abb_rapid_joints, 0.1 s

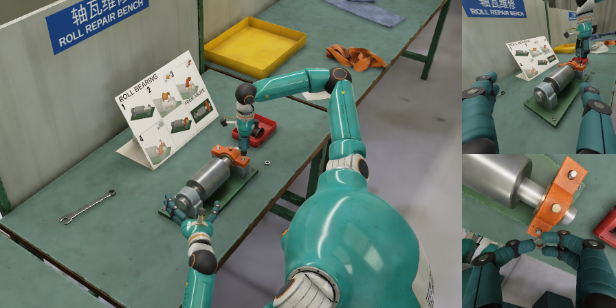R joints -11 117 42 111 -68 83 -74, 418 -378 132, 1 0 -100, 30 -95 0, 8, tips 0 -14 129, 12 11 131, -12 11 131. L joints 56 50 -29 138 37 -37 104, 458 -25 195, 50 -87 -7, -85 -47 -23, 126, tips 0 75 145, 12 -74 147, -12 -74 147. Torso joints 391. Base. Camera 20 917 1258, 25 -72 -65, -94 -34 2
T_ROB_R: MoveAbsJ [-11.4,117.5,42.1,110.6,-67.7,83.3,-73.6], vmax, fine, tool0;
T_ROB_R: g_MoveTo 7.8;
T_ROB_R: Set_thumb [0.0,-13.8,129.0];
T_ROB_R: Set_index [11.5,11.1,130.9];
T_ROB_R: Set_middle [-11.5,11.1,130.8];
T_ROB_L: MoveAbsJ [56.2,50.0,-29.4,138.1,37.1,-36.8,104.5], vmax, fine, tool0;
T_ROB_L: g_MoveTo 126.1;
T_ROB_L: Set_thumb [0.0,75.1,145.4];
T_ROB_L: Set_index [11.5,-74.1,146.5];
T_ROB_L: Set_middle [-11.5,-74.1,146.5];
Set_torso [391.0];
Set_base [0.0,0.0,0.0];

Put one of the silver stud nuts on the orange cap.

T_ROB_R: MoveAbsJ [-12.6,117.7,41.1,111.4,-68.5,81.0,-73.3], vmax, fine, tool0;
T_ROB_R: g_MoveTo 0.0;
T_ROB_R: Set_thumb [0.0,-9.8,127.1];
T_ROB_R: Set_index [11.5,6.2,128.6];
T_ROB_R: Set_middle [-11.5,6.7,128.1];
Set_base [0.1,0.1,0.0];
